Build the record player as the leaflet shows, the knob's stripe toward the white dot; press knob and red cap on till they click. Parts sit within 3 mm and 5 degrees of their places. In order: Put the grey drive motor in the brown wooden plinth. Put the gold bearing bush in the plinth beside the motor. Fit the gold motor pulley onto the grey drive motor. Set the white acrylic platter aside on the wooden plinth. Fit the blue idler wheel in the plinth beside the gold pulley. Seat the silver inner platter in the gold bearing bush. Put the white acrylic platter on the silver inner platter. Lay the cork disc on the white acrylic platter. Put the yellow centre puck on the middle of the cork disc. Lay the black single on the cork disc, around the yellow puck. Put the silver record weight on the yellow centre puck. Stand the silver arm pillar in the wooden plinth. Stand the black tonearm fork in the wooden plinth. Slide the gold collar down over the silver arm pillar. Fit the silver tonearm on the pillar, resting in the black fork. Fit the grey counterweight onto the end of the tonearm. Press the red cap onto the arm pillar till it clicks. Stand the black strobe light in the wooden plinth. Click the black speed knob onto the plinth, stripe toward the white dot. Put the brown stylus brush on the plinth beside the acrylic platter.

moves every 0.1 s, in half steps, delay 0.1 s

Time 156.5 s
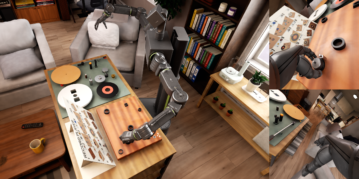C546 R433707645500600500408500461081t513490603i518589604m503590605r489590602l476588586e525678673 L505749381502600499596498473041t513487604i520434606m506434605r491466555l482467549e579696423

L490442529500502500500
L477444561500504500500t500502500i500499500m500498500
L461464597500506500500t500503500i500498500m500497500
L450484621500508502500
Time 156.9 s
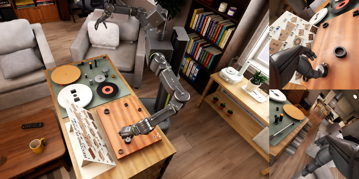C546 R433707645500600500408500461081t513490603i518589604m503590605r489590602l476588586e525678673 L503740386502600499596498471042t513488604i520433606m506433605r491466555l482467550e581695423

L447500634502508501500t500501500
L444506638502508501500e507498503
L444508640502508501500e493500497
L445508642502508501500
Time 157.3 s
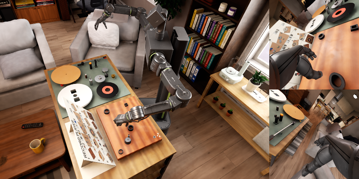C546 R433707646500600500408500461081t513490603i518589604m503590605r489590602l476588586e525678673 L494740407502600499595498468046t512490604i520432606m506431605r491466555l482467550e584693424

L449508643502508501500
L452510645502508501500
L456510646502508501500
L458510647502508501500e449496483
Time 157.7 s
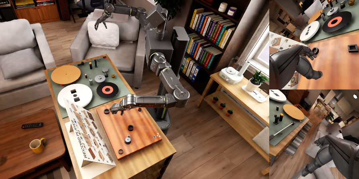C546 R433707646500600500408500461081t513490603i518589604m503590605r489590602l476588586e525678673 L486741430502600499593498464046t512490604i520432606m506431605r491466555l482467550e580692423

L463508648502508501500
L467508647502508501500
L471508648502508501500
L473508650502508501500
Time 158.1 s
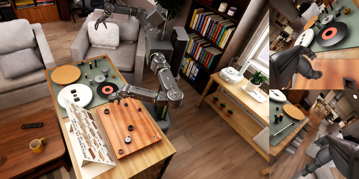C546 R433707646500600500408500461081t513490603i518589604m503590605r489590602l476588586e525678673 L479743454502600499592498460046t512490604i520432606m506431605r491466555l482467550e571691420

L477508649502508501500
L480508651502508501500
L484508650502508501500
L486506651
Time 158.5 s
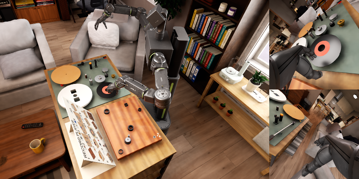C546 R433707646500600500408500461081t513490603i518589604m503590605r489590602l476588586e525678673 L475744475501600499590498456046t512490604i520432606m506431605r491466555l482467550e553689418

L488506649500506502500e339500533
L490506650500506502500e335498549
L490506650500508502500e333500568
L489506648502506501500e340510587
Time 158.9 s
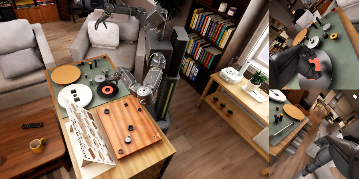C546 R433707646500600500408500461081t513490603i518589604m503590605r489590602l476588586e525678673 L473746499501600499588498453046t512490604i520432606m506431605r491466555l482467550e528689422

L489506646502506501500e351516599
L490506642502506501500e365514608
L493508621502506501500
L495508594
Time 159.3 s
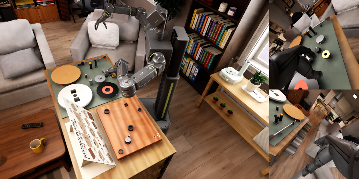C546 R433707646500600500408500461081t513490603i518589604m503590605r489590602l476588586e525678673 L470747526501600499586499450046t512490604i520432606m506431605r491466555l482467550e503691437

L499506558
hold
hold
hold
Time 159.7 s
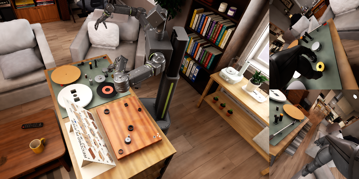C546 R433707646500600500408500461081t513490603i518589604m503590605r489590602l476588586e525678673 L470748536501600500586499449046t512490604i520432606m506431605r491466555l482467550e493693448

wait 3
L501500498
L501500496
hold
L501500496
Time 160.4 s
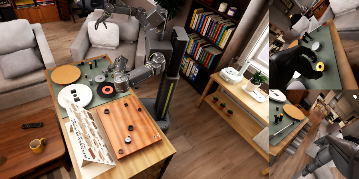C546 R433707646500600500408500461081t513490603i518589604m503590605r489590602l476588586e525678673 L470748536500600500586500448046t512490604i520432606m506431605r491466555l482467550e493693448

hold
hold
L501514498
L501528496500500502500
L501540496
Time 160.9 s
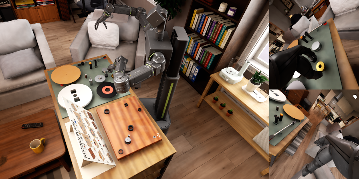C546 R433707646500600500408500461081t513490603i518589604m503590605r489590602l476588586e525678673 L470749535500600500586500449046t512490604i520432606m506431605r491466555l482467550e493693448

L501538496
L501528498
hold
hold
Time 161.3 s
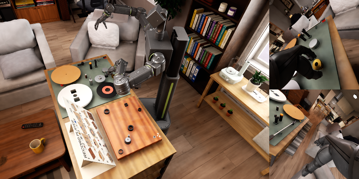C546 R433707646500600500408500461081t513490603i518589604m503590605r489590602l476588586e525678673 L469755535500600500586500449046t512490604i520432606m506431605r491466555l482467550e493697448

Lt500497500i500503500m500503500
Lt500491500i500508500m500509500
Lt500488500i500512500m500512500
Lt500498500i500501500m500501500
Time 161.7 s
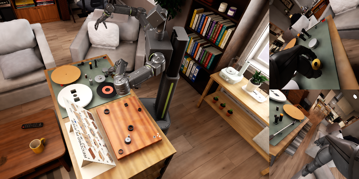C546 R433707646500600500408500461081t513490603i518589604m503590605r489590602l476588586e525678673 L470756535500600500586500449039t512487605i520435606m506435606r491466555l482467550e493698448

Lt501495499i499502499m499502499r500500499l500500499
Lt501489498i499504499m499504498r500500497l501500498
Lt501487497i499506499m500506498
Lt501487497i499508498m500506498l501500498
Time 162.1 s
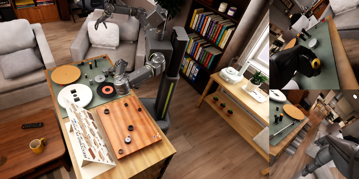C546 R433707646500600500408500461081t513490603i518589604m503590605r489590602l476588586e525678673 L470756535500600500586500449029t513481604i520439605m505440605r492466553l482467548e493698448

Li499509498m500507498r500500498l500500498
Lr500500498
Lr500500498l500500498
Li499508499m500505499r500500498
hold
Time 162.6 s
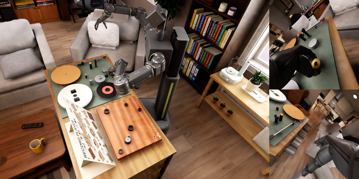C546 R433707646500600500408500461081t513490603i518589604m503590605r489590602l476588586e525678673 L469756535500600500586500449028t513481604i520440605m505441605r492467551l482467546e493698448

L501486498r500499498l500499498
L503462493
L502442473e518458471
L500434436e548444440
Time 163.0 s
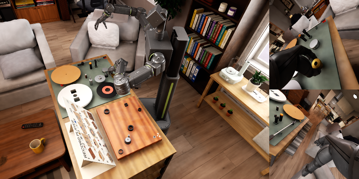C546 R433707646500600500408500461081t513490603i518589604m503590605r489590602l476588586e525678673 L469753535500600500586500448028t513481604i520440606m505440605r492466548l482466544e493697448

L499442400t500487497r500499499l500499499
L499460371
L499476356
L498486351
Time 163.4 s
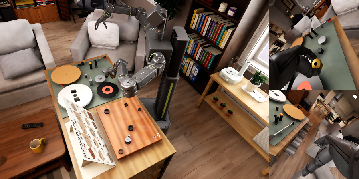C546 R433707646500600500408500461081t513490603i518589604m503590605r489590602l476588586e525678673 L469744519499600500586501448028t512481604i520440606m505440605r492465548l482465543e504689436

L497490349m500506498r500499499
L497492349
L498492351
L500490350
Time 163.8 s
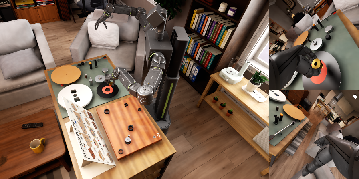C546 R433707646500600500408500461081t513490603i518589604m503590605r489590602l476588586e525678673 L468743498500600500586501448028t512481604i520440606m505440605r492464547l482465543e529688422

L506490351
L512488349
L519488352
L527488352
